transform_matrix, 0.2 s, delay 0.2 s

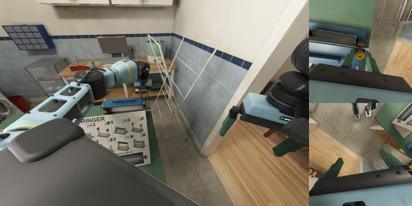R 346 -116 1193, 0 0 -100, 0 100 0, 110. L 612 383 999, -1 2 -100, 48 -88 -2, 35. Base. Head 27 40. Camera 106 39 1439, 68 35 -64, 45 -89 0
right matrix: -1.000 0.001 -0.001 0.346 0.001 1.000 0.001 -0.116 0.001 0.001 -1.000 1.193; gripper: 0.110
left matrix: 0.879 0.477 -0.013 0.612 0.478 -0.878 0.018 0.383 -0.003 -0.022 -1.000 0.999; gripper: 0.035
base: 0.000 0.000 0.000
head: 0.471 0.697

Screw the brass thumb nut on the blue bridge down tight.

left matrix: 0.228 0.973 -0.023 0.612 0.974 -0.227 0.014 0.383 0.009 -0.026 -1.000 0.999
